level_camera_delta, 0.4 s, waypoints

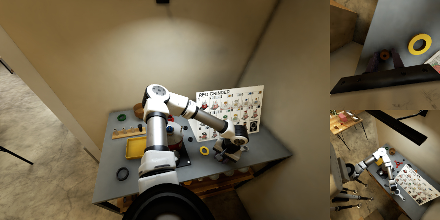R 295 622 272, -1 100 0, -78 0 62, 35. Base. Head 4 44. Camera 635, 0 69 72, 100 0 0

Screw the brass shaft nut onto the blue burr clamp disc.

R500496499500500500478 B500500500
